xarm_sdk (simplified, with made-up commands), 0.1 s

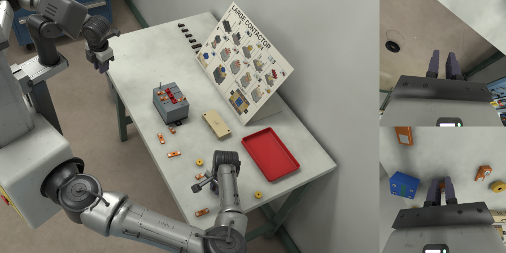R 445 -392 21, 0 0 -100, 5 100 0, 13. L 430 198 175, 0 0 -100, 2 -100 0, 18. Base. Camera -124 -655 1188, 48 35 -81, 69 -72 9
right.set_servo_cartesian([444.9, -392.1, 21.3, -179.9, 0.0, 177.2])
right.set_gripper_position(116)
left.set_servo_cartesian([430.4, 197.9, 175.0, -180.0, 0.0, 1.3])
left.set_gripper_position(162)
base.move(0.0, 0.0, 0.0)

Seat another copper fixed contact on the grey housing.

right.set_servo_cartesian([449.9, -370.2, 43.3, -179.9, 0.0, 176.2])
right.set_gripper_position(62)
left.set_servo_cartesian([430.5, 197.9, 175.1, -180.0, 0.0, 1.3])
base.move(0.2, 0.0, 0.0)
